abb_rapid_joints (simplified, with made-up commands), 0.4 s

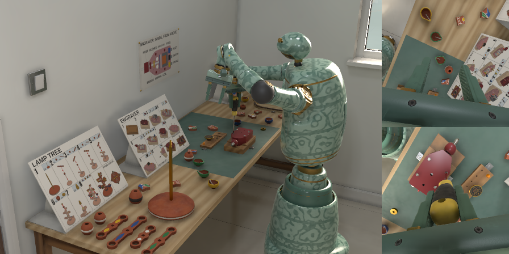R joints 92 14 -66 110 147 -144 -155, 403 -13 232, -4 5 -100, 80 60 0, 31. L joints 141 60 -98 112 155 -139 13, 455 332 375, 20 18 -96, 98 -1 21, 48. Torso joints 247. Base. Camera 117 2371 1079, 20 -91 -38, -98 -21 1
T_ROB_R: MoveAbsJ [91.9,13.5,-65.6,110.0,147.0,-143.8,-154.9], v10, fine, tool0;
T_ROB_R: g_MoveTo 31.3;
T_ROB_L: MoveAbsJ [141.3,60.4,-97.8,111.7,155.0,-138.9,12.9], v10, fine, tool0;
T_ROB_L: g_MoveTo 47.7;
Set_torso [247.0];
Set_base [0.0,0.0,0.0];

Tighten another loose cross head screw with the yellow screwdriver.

T_ROB_R: MoveAbsJ [100.6,16.9,-75.2,111.9,137.8,-125.4,-115.5], v100, fine, tool0;
T_ROB_R: g_MoveTo 0.3;
T_ROB_L: MoveAbsJ [141.4,60.4,-97.8,111.5,155.1,-139.0,12.8], v10, fine, tool0;
Set_base [0.0,0.1,0.0];
